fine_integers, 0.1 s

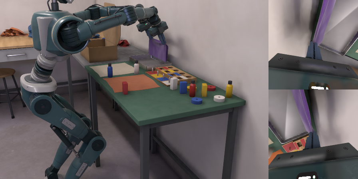R 678 -40 945, 42 -2 -91, 90 -6 42, 2. L 691 150 946, 42 -2 -90, -90 5 -43, 2. Base. Camera -304 -1641 1305, 41 85 -34, 90 -44 -1
67782,-3991,94450,20434,19116,4329,216,69083,15007,94615,-19264,20366,-4537,211,0,0,0

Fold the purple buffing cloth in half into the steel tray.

67784,-3992,94450,20425,19111,4333,0,69066,15007,94592,-19262,20358,-4544,0,-2,-9,0
